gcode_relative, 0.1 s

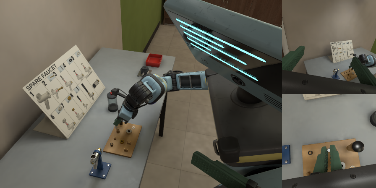R 503 -195 94, 51 -2 -86, -4 -100 0, 8. L 284 326 538, 80 -60 -7, -60 -79 -14, 110. Base. Camera 309 472 795, 10 -78 -62, -99 -14 1

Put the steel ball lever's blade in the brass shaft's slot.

T1 G91 G1 X2.2 Y17.6 Z12.1 A0.0 B0.0 C0.0 S6.5
